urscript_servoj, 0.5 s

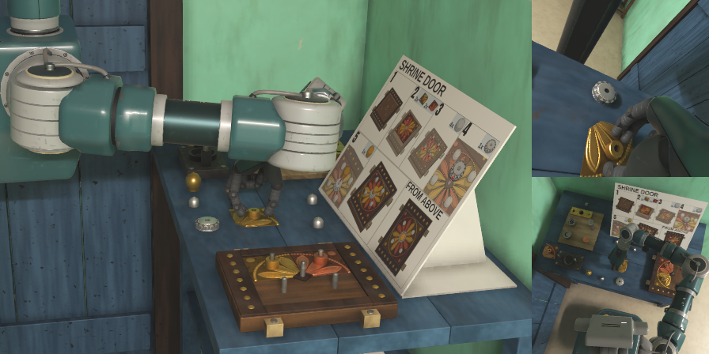R joints 87 17 -98 88 124 -82 -94, 412 63 18, 0 -1 -100, -94 35 0, 31, tips 15 24 124, 24 70 126, 6 70 125, -10 40 66, -22 39 59. Torso joints 591. Base. Camera 37 -1331 653, 25 89 -37, 97 -26 3
servoj([1.5104, 0.3051, -1.7181, 1.5327, 2.1652, -1.4248, -1.6455])
rq_move(171)
set_thumb([0.015, 0.024, 0.124])
set_index([0.024, 0.070, 0.126])
set_middle([0.006, 0.070, 0.125])
set_ring([-0.010, 0.040, 0.066])
set_little([-0.022, 0.039, 0.059])
set_torso([0.591])
set_base([0.000, 0.000, 0.0000])

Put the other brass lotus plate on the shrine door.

servoj([1.5080, 0.3037, -1.7183, 1.5287, 2.1635, -1.4246, -1.6476])
rq_move(249)
set_thumb([0.015, 0.032, 0.124])
set_index([0.024, 0.058, 0.126])
set_middle([0.007, 0.060, 0.125])
set_little([-0.021, 0.039, 0.060])
